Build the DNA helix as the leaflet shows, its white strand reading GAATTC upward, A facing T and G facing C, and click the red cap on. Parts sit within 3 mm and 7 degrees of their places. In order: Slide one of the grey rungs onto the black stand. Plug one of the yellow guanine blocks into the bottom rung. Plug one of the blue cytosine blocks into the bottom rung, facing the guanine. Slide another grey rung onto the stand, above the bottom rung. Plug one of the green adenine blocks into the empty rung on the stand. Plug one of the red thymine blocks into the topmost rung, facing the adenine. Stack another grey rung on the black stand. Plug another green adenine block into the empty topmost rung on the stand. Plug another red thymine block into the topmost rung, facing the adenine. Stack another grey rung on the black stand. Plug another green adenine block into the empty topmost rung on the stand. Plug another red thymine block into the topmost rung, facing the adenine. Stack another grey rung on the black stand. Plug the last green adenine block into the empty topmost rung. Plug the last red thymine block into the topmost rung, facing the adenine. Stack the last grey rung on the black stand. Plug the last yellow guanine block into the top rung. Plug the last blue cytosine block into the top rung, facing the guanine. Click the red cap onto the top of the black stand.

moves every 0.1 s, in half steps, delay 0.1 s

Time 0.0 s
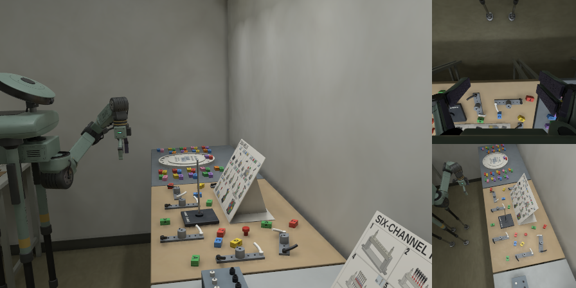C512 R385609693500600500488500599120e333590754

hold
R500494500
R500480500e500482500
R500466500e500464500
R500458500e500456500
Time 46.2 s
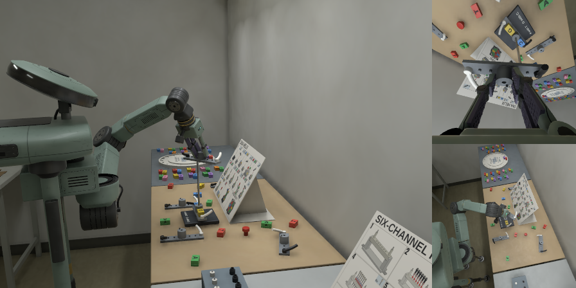C512 R480586612530585543417500556030e391577618

R481488563502510500500e466520504
R489508542502506500500e470512499
R496512519e479502496
Re492498497
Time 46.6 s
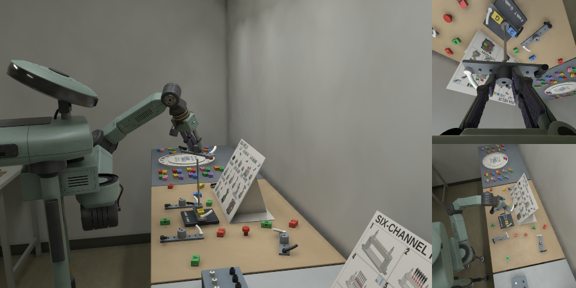C512 R476584625533585542421500561030e382580618

hold
hold
R500510500498500500500
R500518500
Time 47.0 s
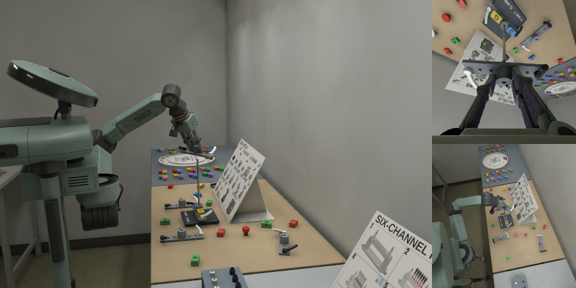C512 R476584625533585542421500561030e381580618

R500520500
R500516500498500500500
R498514500
R500514500
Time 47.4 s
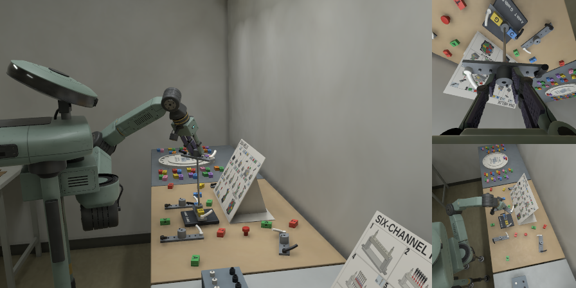C512 R476588625533585541421501561030e380582619

R500518500
R500524500
R500534500
R500542498
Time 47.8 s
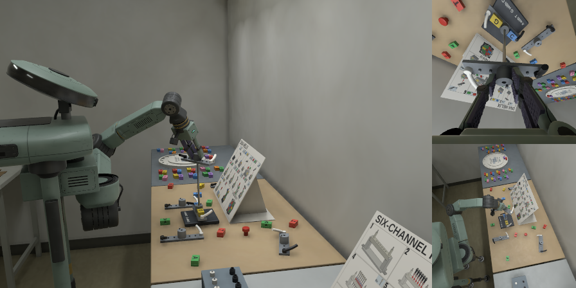C512 R476593625533585541421501561030e379584619

R500552500
R500560500
R500570500
R500580500
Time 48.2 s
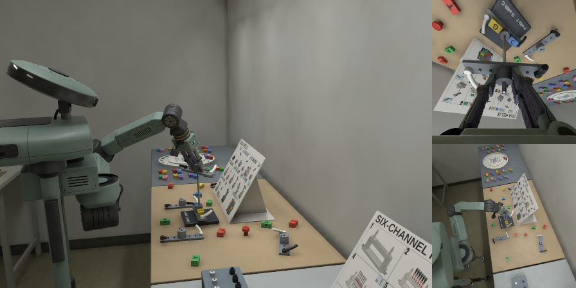C512 R476605625533585541421501561030e377590621

R500582500
R500582500
R500572500
R500564500
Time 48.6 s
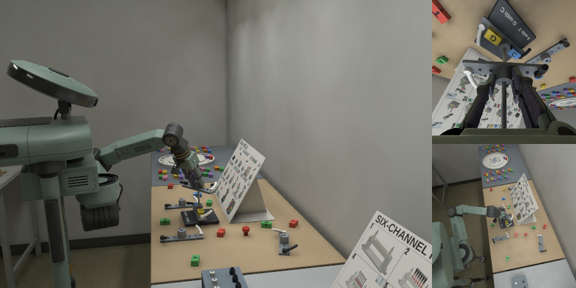C512 R476623625533585541421501561030e374599622

R500554500
R500546498
R500534500
R500524500
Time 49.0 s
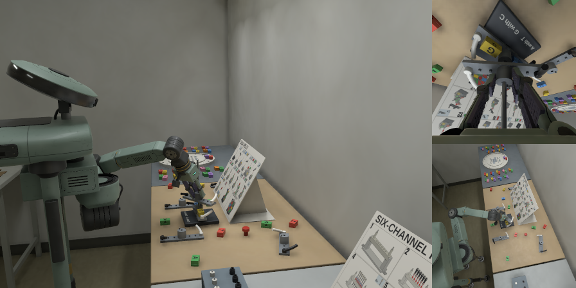C512 R476634625533585541421501561030e372605623

R500514500e500514502
R500510500
R500508500
R500508500
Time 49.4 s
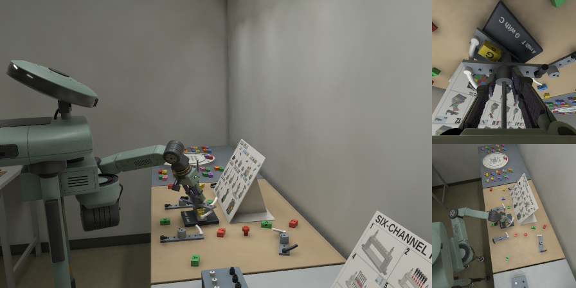C512 R476637625533585541421501561030e371608623

hold
hold
R500502500500502500513
hold
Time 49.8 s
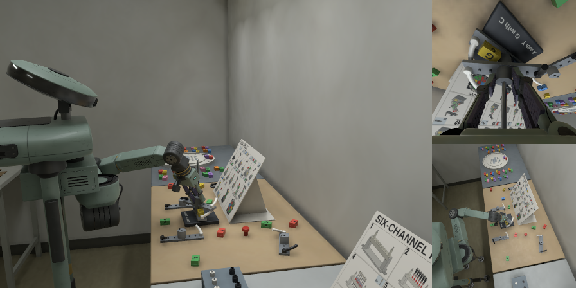C512 R476638625533585541421501562031e371608623

R500502500500500500500
hold
hold
hold
R495490494
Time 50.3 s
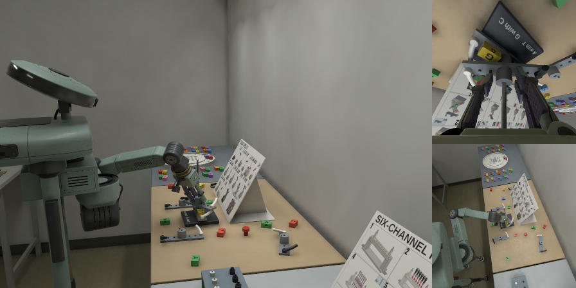C512 R476638625533585541421501562044e371609623

R490474487
R485454478500498500492
R482436466498492502500
R497442452494472505500
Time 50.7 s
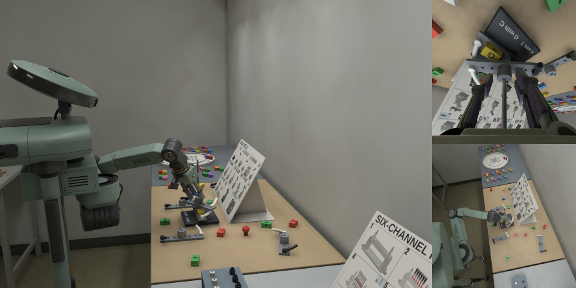C512 R474633622533585541421501561044e371605622

R530470442489446507500
R560494441485428508500
R579510447485422506500
R586516458484424502500
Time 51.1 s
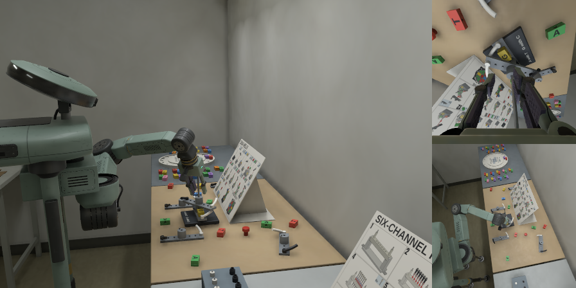C512 R479625611514589543405500531036e391588623

R593518467486428500500
R600520477488430497500
R607522482489432495500e626514472
R603524488489436493500e613524469
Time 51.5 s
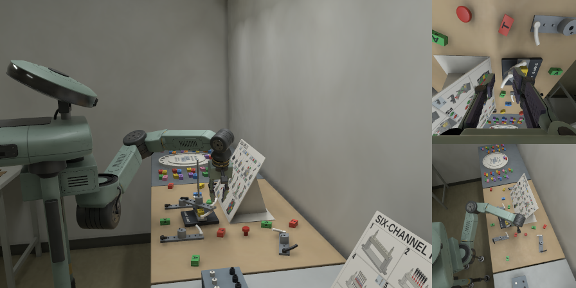C512 R499629603491594534403500476036e422581618

R608528492491434493500
R606530498493434493500
R605534502493434491500
R597536507495436491500
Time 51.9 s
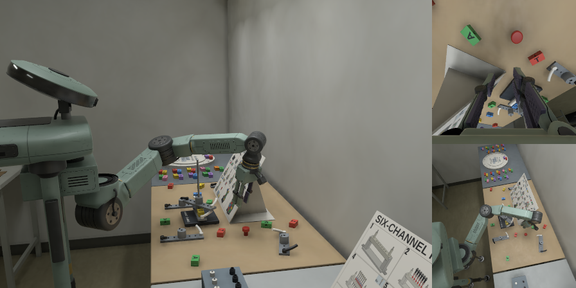C512 R522634602480596520426499433036e447586610

R585536508497440490500
R569532508499452492500
R549526509499466494500
R529518507499480494500
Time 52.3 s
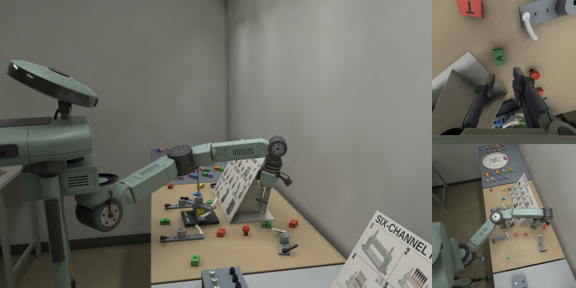C512 R540641603478597508462499408036e464593599

R511510505502492496500
R502504504502498498500
hold
hold
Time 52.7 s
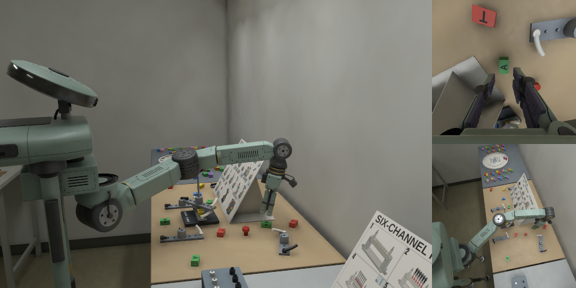C512 R544643604480598506471500404036e467595597

R498518500
R498538502
R498546502
R500542500
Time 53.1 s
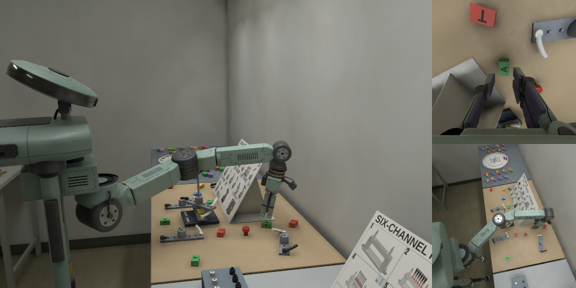C512 R544647604480598506471500404036e466597598

R500534500
R500526500
R500518500
R500512500
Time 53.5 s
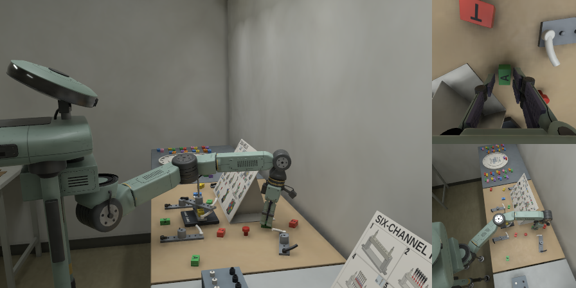C512 R544655604480598506471500404036e466601599

hold
hold
R500500500498500500464
hold
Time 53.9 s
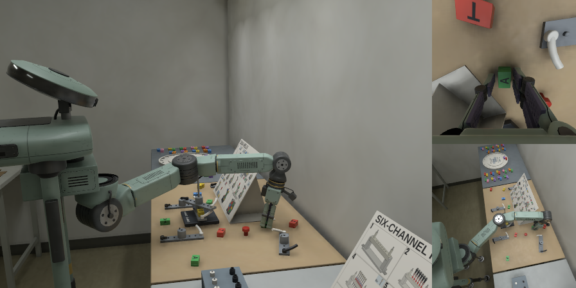C512 R544657604480598506471500404036e466602600

hold
hold
hold
hold
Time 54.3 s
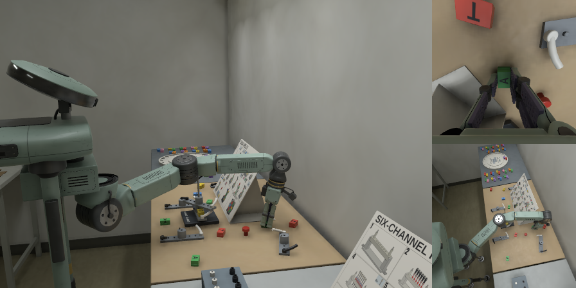C512 R544657604480598506471499404024e466602600

hold
hold
R500496500
R500482500
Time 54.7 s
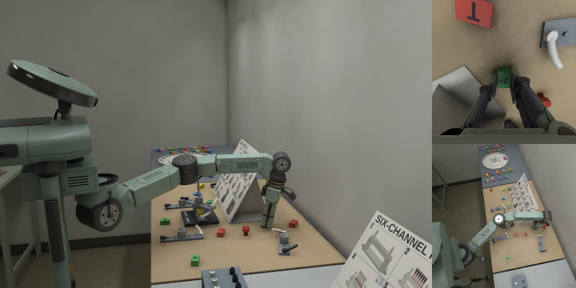C512 R544657604480598506471499404023e466602600

R500466500
R500452500
R500446500
R500464500
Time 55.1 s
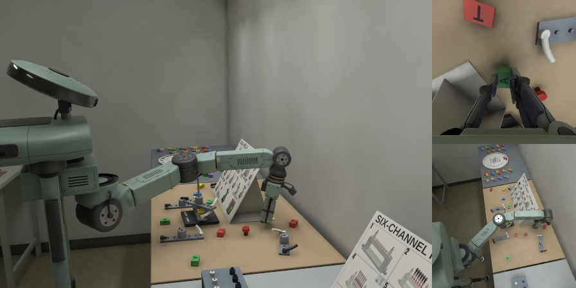C512 R544650604480598506471499404023e466599599

R500488500
R500500500
hold
R498498500
R486486500500504500500
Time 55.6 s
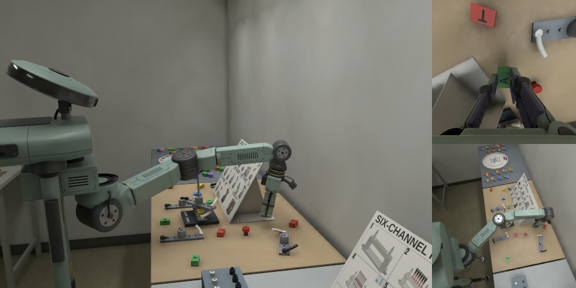C512 R544646604480598506471499404023e466596598

R472474497500510500500
R447464494500516498500
R423458493500522500500
R403454499498526500500
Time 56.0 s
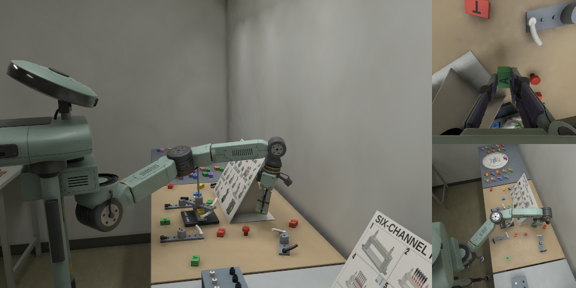C512 R538641603481598508464500407023e460593603

R394454506498526502500
R389458517498524502500
R391462528498520502500
R390468543498518502500
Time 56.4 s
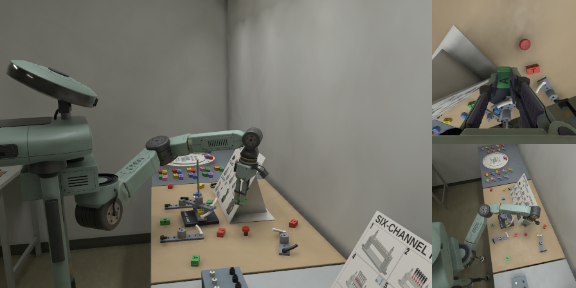C512 R516631604484598511447501415023e438585614

R393474552498516502500
R407488551498514502500
R421500545500512502500
R442510535500510502500
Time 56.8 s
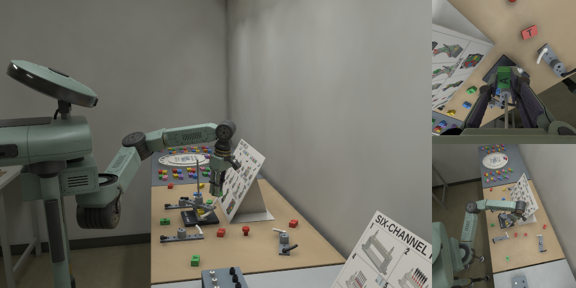C512 R493626614485598513437501423023e415583621

R464514520500506502500
R483512510e482498500
Re494492497
hold
